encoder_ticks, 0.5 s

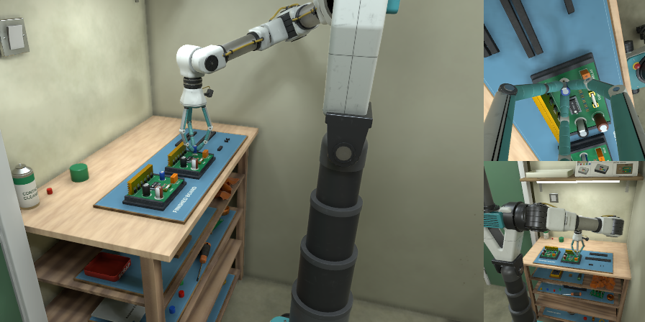R joints 61 61 -87 115 69 -76 -73, 477 -285 57, -2 3 -100, -64 77 3, 8, tips 0 -9 198, 9 6 199, -10 6 199. Torso joints 480. Base. Camera 17 828 567, 23 -88 -42, -96 -27 3
2743,2739,1064,3358,2833,1185,1216,8,0,-9,198,9,6,199,-10,6,199,480,0,0,2048

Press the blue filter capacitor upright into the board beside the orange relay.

2747,2732,1068,3336,2866,1182,1188,40,0,17,187,-28,-15,178,27,-14,178,480,0,0,2048
